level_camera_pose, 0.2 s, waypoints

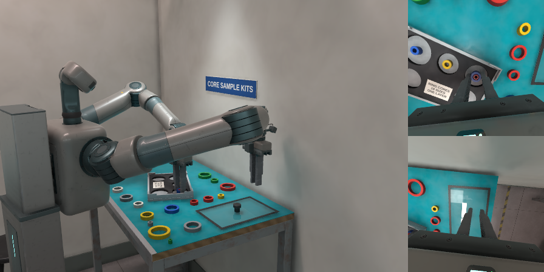R 198 483 1328, 0 100 0, 45 0 -89, 22. L -112 582 1506, 0 100 0, 66 0 -75, 31. Camera 612, 0 22 98, 100 1 0
R549621582500600500545500411022 L472645626500600500566500425031

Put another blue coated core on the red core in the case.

R550621582 L472646626500600500566500425046
